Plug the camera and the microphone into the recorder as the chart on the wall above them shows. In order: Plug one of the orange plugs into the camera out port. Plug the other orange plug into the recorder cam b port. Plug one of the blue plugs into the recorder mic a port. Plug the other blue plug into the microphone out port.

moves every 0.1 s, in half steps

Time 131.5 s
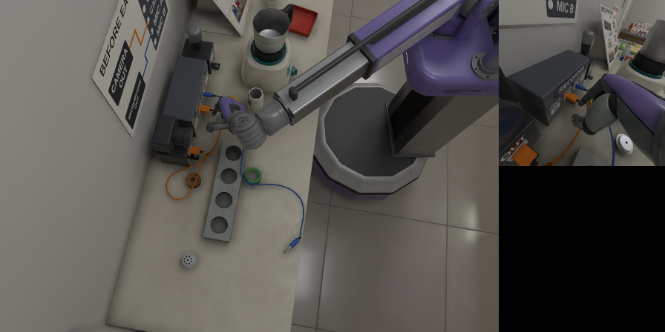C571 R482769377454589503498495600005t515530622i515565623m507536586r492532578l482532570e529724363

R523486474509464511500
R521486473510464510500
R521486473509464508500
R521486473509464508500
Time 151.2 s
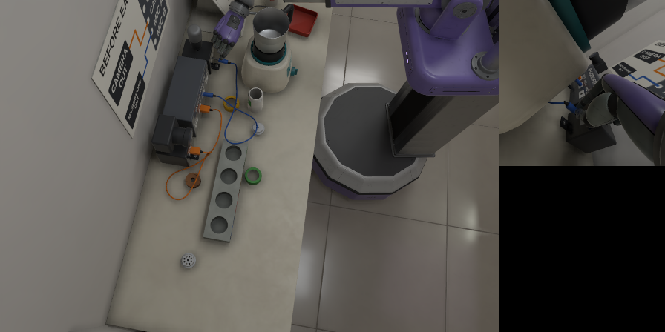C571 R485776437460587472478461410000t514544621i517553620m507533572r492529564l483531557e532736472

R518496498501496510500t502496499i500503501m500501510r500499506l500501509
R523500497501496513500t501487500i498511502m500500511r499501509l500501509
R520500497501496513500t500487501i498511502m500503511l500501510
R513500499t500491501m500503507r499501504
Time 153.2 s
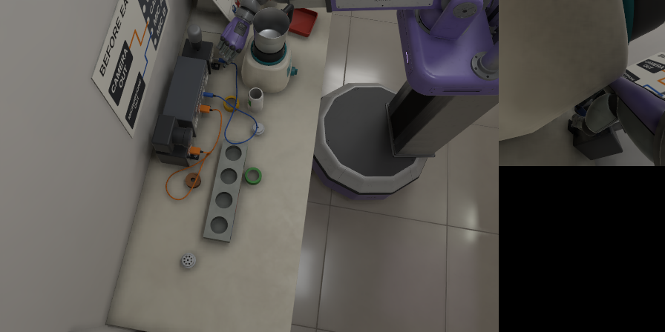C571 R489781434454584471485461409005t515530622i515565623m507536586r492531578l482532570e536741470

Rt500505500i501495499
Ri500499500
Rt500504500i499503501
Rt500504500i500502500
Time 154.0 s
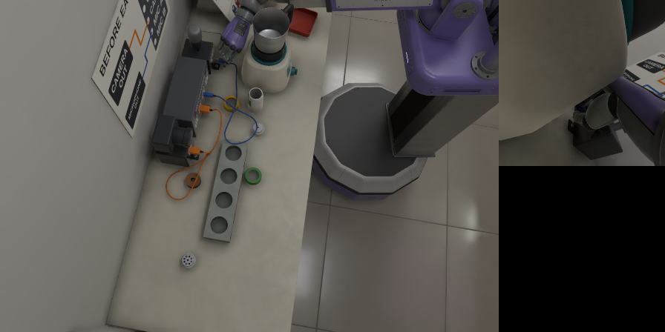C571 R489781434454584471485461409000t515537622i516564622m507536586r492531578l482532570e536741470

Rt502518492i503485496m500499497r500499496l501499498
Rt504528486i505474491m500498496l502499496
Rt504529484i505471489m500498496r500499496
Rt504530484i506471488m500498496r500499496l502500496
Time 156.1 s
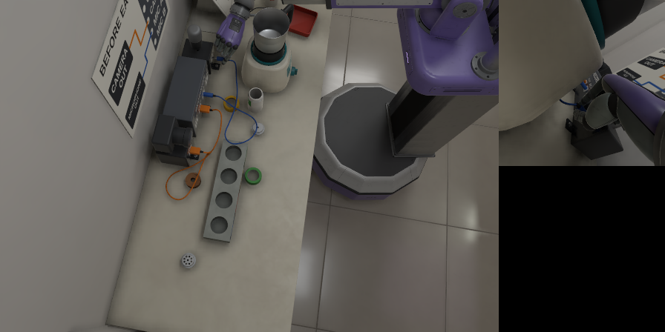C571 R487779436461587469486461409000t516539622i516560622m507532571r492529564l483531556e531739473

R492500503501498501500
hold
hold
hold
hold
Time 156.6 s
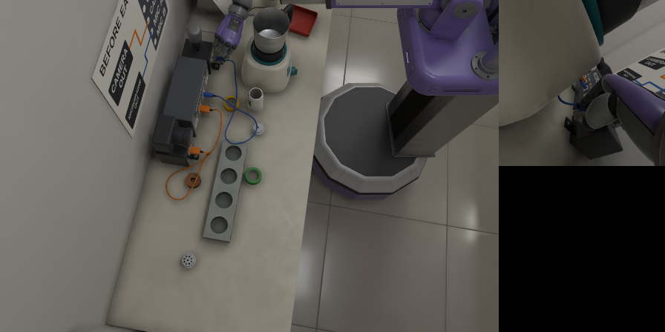C571 R486779436461587469487461409000t517539622i516560622m507532571r492529564l483531556e530739473

R492500503500498503500
R486502503500496506500
R483500503500496506500
R486498503
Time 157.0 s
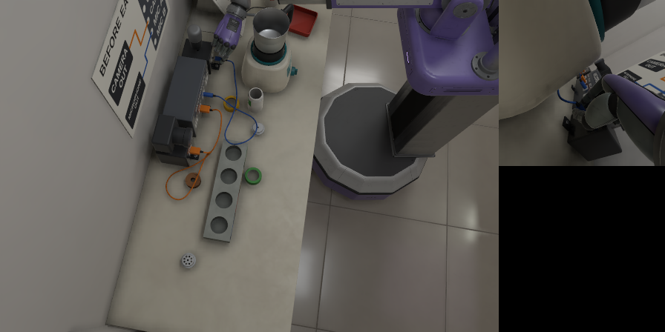C571 R485779436460586468491461408000t520540621i516560622m507532571r492529564l483531556e528740473

R486498503500500503500
R487498504500502503500t499534479i507467484m500500499
R487498507
R486500509
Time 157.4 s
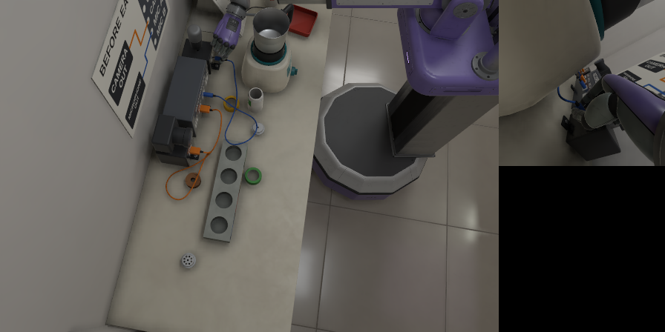C571 R484779436459585468491461408000t521540621i516559622m507532570r492529564l483531556e527740473

R483500509t500534479
R483500506
R484500504
R484500504
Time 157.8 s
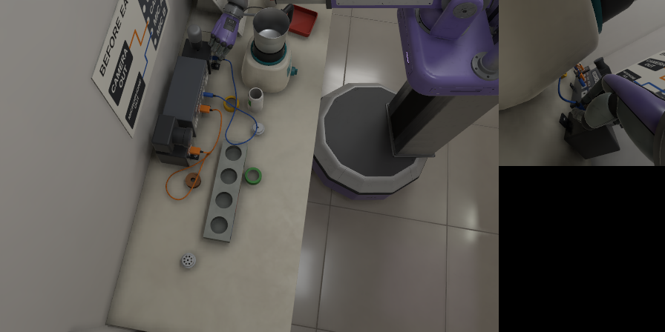C571 R482780436459585468491461408000t521540621i516559622m507532570r492529564l483531556e526740474

R486498506
R489498506
R489498506
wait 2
R496498501500500500500
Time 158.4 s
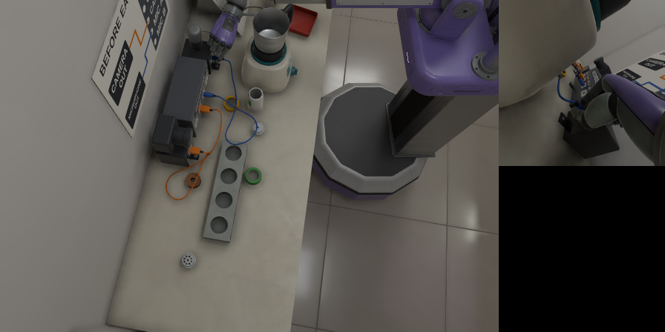C571 R482779436459585468491461408000t522540621i516559622m507532570r492529564l483531556e525740474

R503498500t499527486i505475490
R506498497500500500500t499510496i501491498r500500499
R506498497t501500500i500501500r500500501l501500500
R506498497t501500500r499500500l500500499
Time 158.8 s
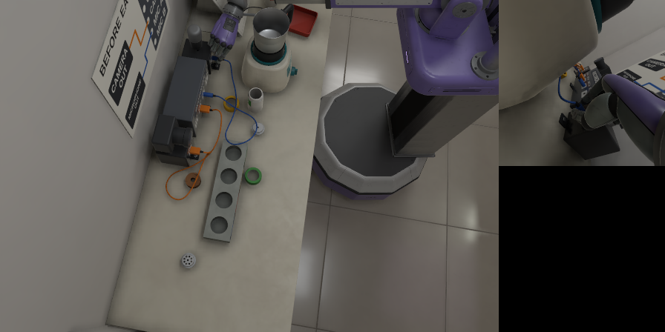C571 R482779436459585468492462408000t521538622i516560622m507532570r493529565l483531556e526740473

Rt501500499i500501500r500500499l499500500
Rr500500499l500500501
Rt501499499i500503500l500500501
Rt498493500i499506501m500500504r500500503l501500504
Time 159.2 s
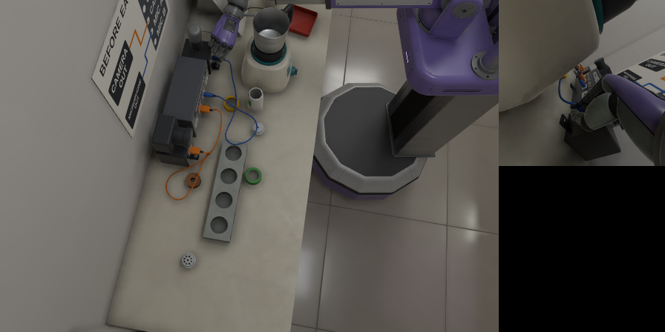C571 R482780436459585468492461408000t522536622i516562622m507532570r492529564l483531557e526740473

Rt495491500m500501507r500499506l500500505
Rt494493500m500502512r499501509l500500506
Rt496498500i500501500l500501509
R503496503i500499500m500502506r499502507l500501509
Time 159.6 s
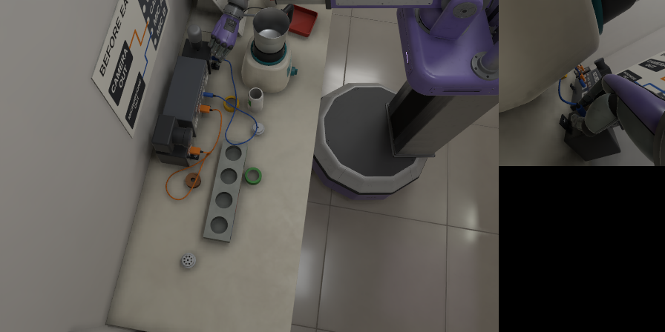C571 R483779435459585468492461408006t516529622i515566623m507534582r492530574l483531566e526740473

R507482507t499501500m500501503r500501503
R513468510m499502504r500501502l500501502
R518458510r500501501l500501502
R520456508
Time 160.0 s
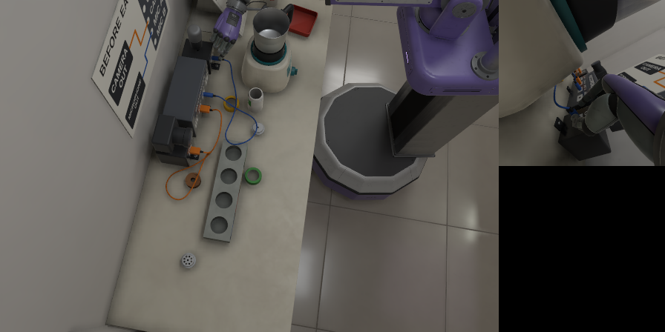C571 R485773437459585468492462408006t515529622i515566623m506536586r492531578l482532570e528735474

R521454504
R521452501500498500500
R511442494504498501500
R501430487506496503500
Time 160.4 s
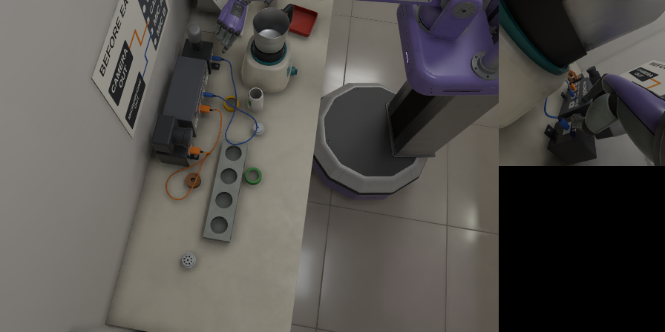C571 R488762437458586469493463407006t515529622i515566623m506536586r491532578l482532570e532726474

R494416475510496504500
R493408465514496506500t500498500i500502500
R496406451516496507500t500494500i500506500
R500412441517496508500t500491500i500509500
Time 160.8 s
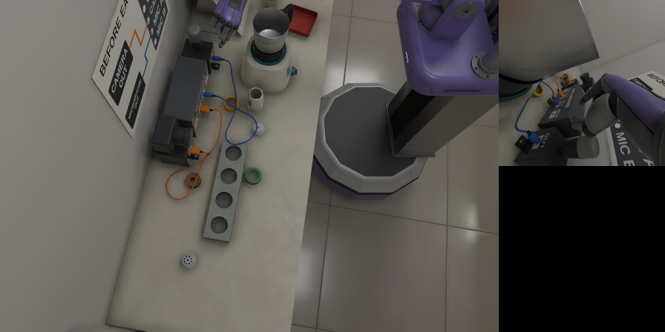C571 R487744428456587477497473404012t515526622i515569623m506536586r491532578l482532570e531708466

R507426425516498510500t500490500i500510500
R511444412517500511500t500489500i500511500
R515464402516504513500t500489500i500511500
R519482398513504513500t500489500i500510499
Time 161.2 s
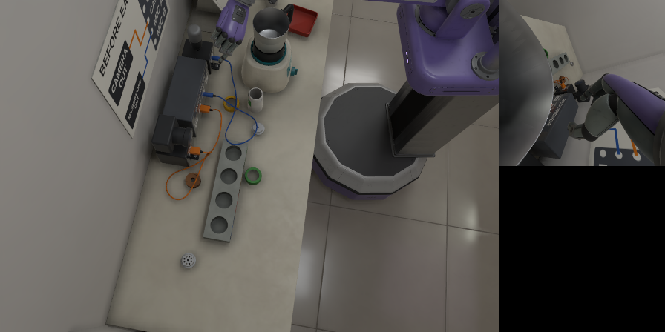C571 R488734410450586489497485401032t515512622i515583623m506536586r491532578l482532570e535696447

R526498397511504514500
R528508395510506516500
R528518398509506514500
R526526399507506513500
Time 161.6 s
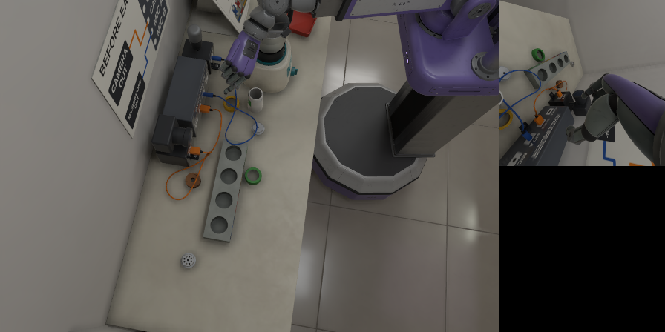C571 R493736389441581497494493400040t515507622i515587622m506536586r491532578l482532570e544697426

R526534402507506513500
R528538404506504511500
R528544407506504511500
R528548409504506510500
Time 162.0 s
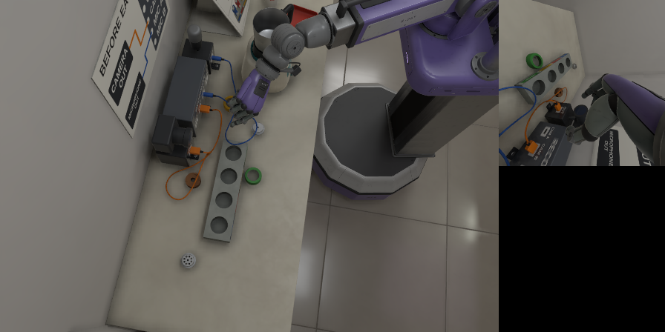C571 R498744369435576504491497400040t515507622i515587622m506536586r491532578l482532570e552704408

R531554412504506510500
R532558416504504510500
R535564425503504508500
R538570428503504506500
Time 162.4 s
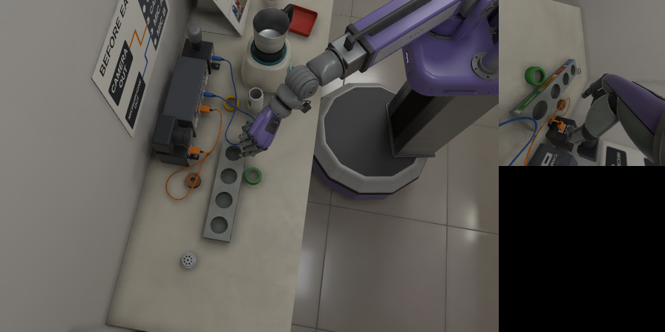C571 R504757352431572509487500401040t515507622i515587622m506536586r491532578l482532570e560714391

R538576436503504506500
R537580446501504507500
R537578460501504507500
R534568472500502506500
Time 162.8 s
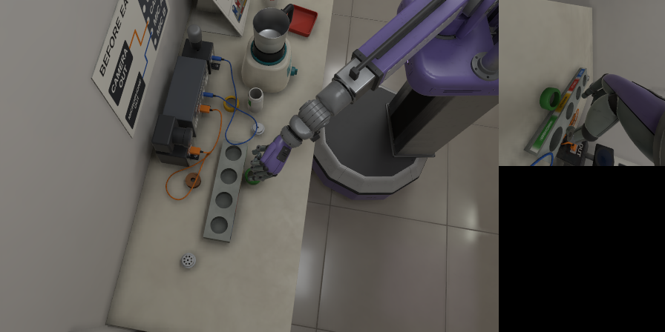C571 R511773341428568512484501401040t515507622i515587622m506536586r491532578l482532570e567729380

R524550484
R514534491500500503500
R508516497
R504504499500500500500
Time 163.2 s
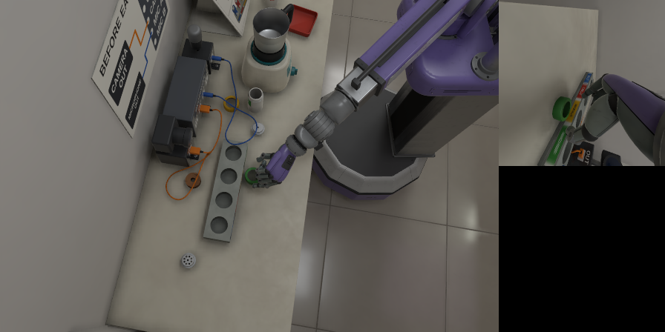C571 R514779339426566512484500401040t515507622i515587622m506536586r491532578l482532570e571736377

hold
hold
hold
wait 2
R499496504
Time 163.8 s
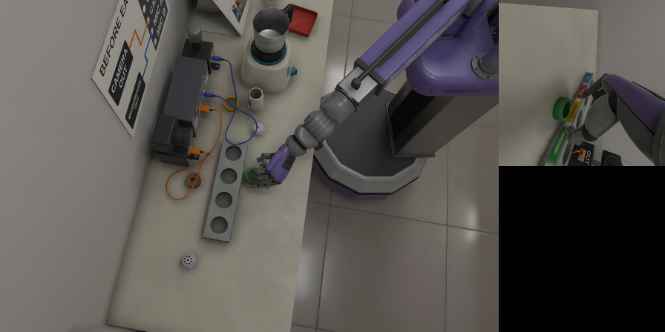C571 R514779339427567512484500401040t515507622i515587622m506536586r491532578l482532570e570736377

hold
hold
hold
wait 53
R494514503
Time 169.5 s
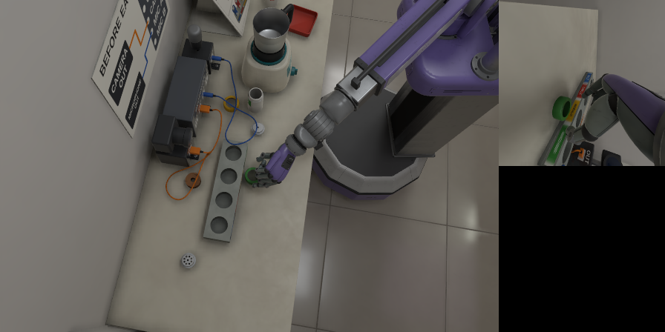C571 R514779339427567512484500401040t515507622i515587622m506536586r491532578l482532570e570736377

R486528503500502500500
R487534504
R494528503
R500524503
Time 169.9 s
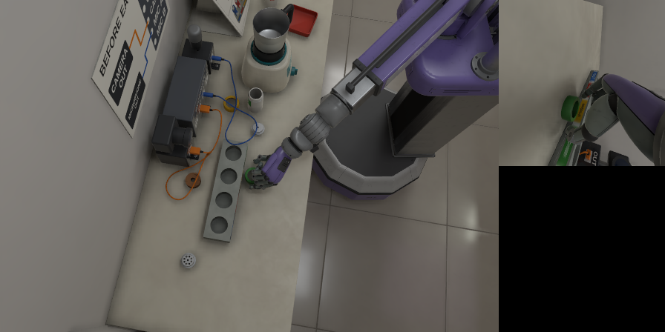C571 R511785340427567513483500401040t515507622i515587622m506536586r492532578l482532570e568741377

R501520501
R501512501
hold
hold
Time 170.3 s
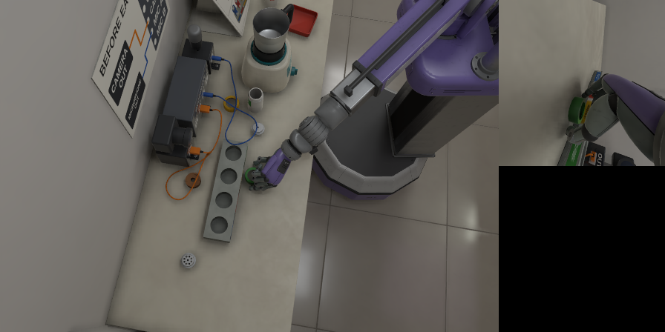C571 R511788340427567513483500402040t515507622i515587622m506536586r491532578l482532570e568743377

R501498501t500501500i500490501
Rt500504500i500487501
hold
Ri500494500
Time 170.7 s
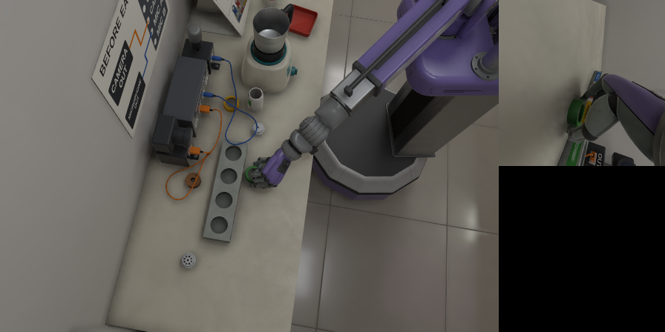C571 R511788339427567513483500402031t515510622i516576623m506536586r491532578l482532570e568743377

Ri500496500
Rt500499500i499500500
Rt500503500i500496500r500499498
Rt500509499i500491499m501498496r500499496l501499497
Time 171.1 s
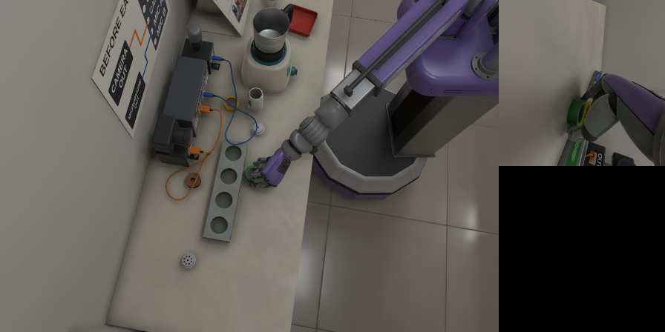C571 R511788339427567513483500402029t515511622i515574623m506536586r492531578l482532570e568743377

Rt500512499i501486498l501499496
Rm500498496r500499496l502499496
Rt501514498i502483498m500498496r500499496l502499496
Rm500498496r500499496l501499496
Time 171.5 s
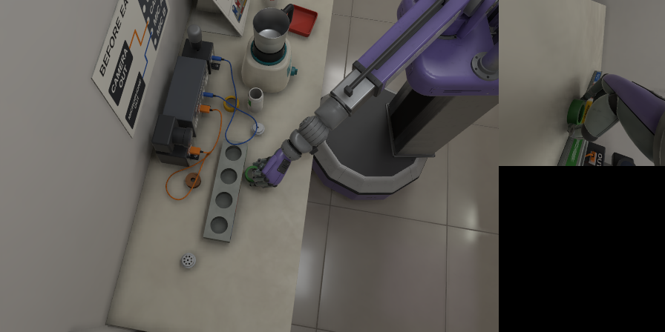C571 R512788339427567513483501402026t515512623i515573623m507534581r492530573l484531564e568743377

Rm500499496r500499496l501499496
Rm500499496r500499496l501500497
Rm500499496r500499496l501500497
R500498503m500499496r500499496l500500498
R503492506499500499500m500499496r500499496l500500498
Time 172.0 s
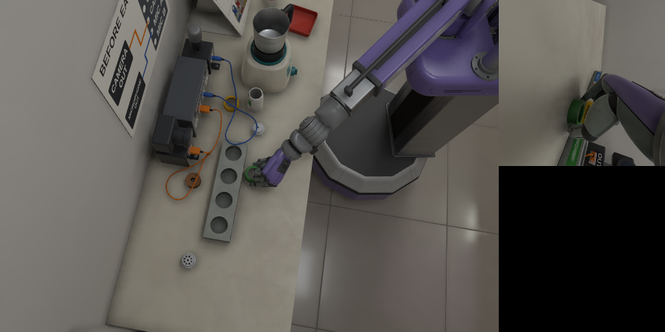C571 R512788340427567513483501402025t515512623i515573623m507532574r492528568l484530559e568743377

R510486510
R518488521m500500497r500500496l500501499
R528494531499498501500
R533498538
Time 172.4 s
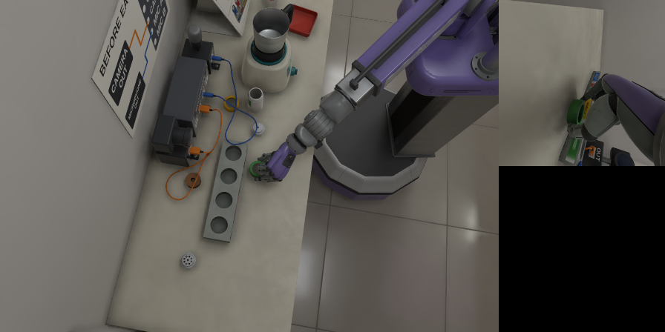C571 R516786344427567512484499401025t515512623i515573623m507532571r492528565l483531557e572742381

R534498539500500500500
R527500532
R520502523
R511506514
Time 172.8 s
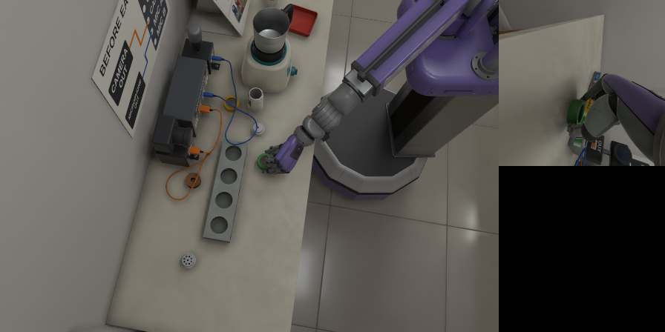C571 R521787350427567512483500401025t515512623i515573623m507532571r492528565l483531557e577742387

R507508510
R503506506
Rt500511498i501488498m500501499
Rt500504500i500496500m500500499r500500499
